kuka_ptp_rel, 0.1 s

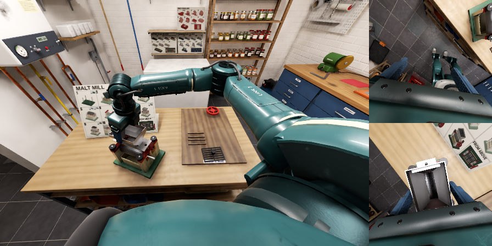R joints 91 24 -92 92 -97 75 32, 513 -30 203, 21 16 -96, 61 -79 0, 90. L joints 128 70 -95 128 120 -106 62, 298 271 368, 0 0 -100, 0 -100 0, 110. Torso joints 496. Base. Head -32 43. Camera 100 -44 569, 62 -39 -68, -53 -85 0

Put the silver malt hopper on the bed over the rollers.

R: PTP_REL {A1 -0.03, A2 0.17, A3 -0.04, A4 0.32, A5 -0.08, A6 -0.03, A7 0.16}
R: GRIP(79.7)
